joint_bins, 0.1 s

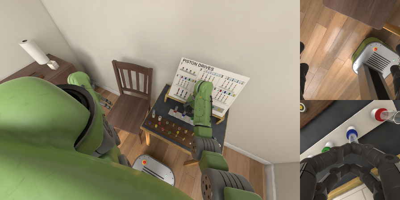R joints -18 27 10 70 130 135 91, 561 -40 114, 0 2 -100, 55 83 1, 0, tips 19 -2 143, 18 5 146, -18 5 148, -18 -6 148. L joints 60 -36 88 59 56 -143 117, 255 504 185, 1 0 -100, 51 -86 0, 126, tips 18 74 147, 18 -74 147, -18 -74 147, -18 74 147. Torso joints 757. Base. Camera 88 34 823, 49 26 -83, 47 -88 0

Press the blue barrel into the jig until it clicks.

128 128 131 129 124 134 124 1 128 128 128 128 128 128 128 128 128 128 128 128 128 127 128 129 128 128 128 255 128 128 128 128 128 128 128 128 128 128 128 128 128 128 128 128
